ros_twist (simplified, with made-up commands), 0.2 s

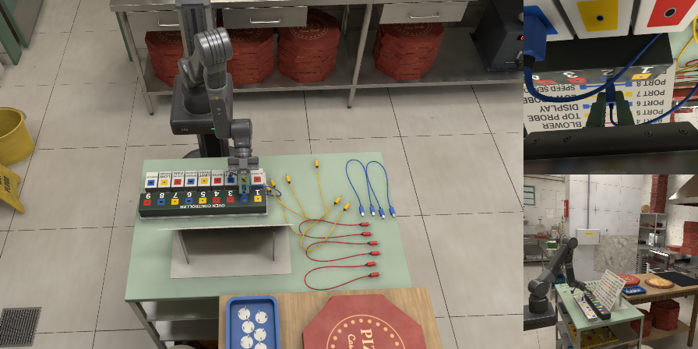R 532 178 100, 82 -1 -57, -1 100 -2, 14. Base. Camera 1491 224 1536, -58 1 -81, 3 100 -1

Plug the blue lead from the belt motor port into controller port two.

twist: {linear: {x: 0.000, y: -0.005, z: -0.002}, angular: {x: 0.00, y: 0.00, z: 0.00}}
gripper: {position: 0.000}
cmd_vel: {linear: {x: 0.000, y: 0.000}, angular: {z: 0.00}}
